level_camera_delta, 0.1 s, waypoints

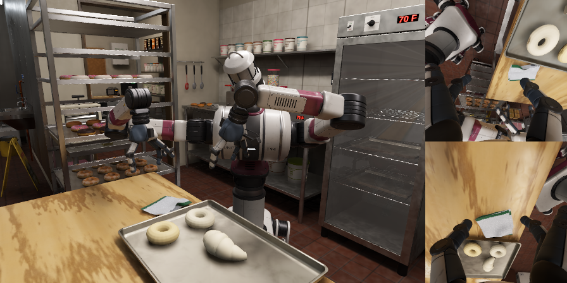R -236 321 950, 8 99 -7, 66 0 75, 90, tips 0 -55 145, 23 102 129, 0 53 147, -23 103 129. L 37 282 880, -26 94 22, -66 0 -75, 90, tips 0 54 145, 23 -99 133, 0 -53 147, -23 -103 129. Camera 1350, 0 24 97, 100 0 0

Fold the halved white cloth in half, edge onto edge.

done
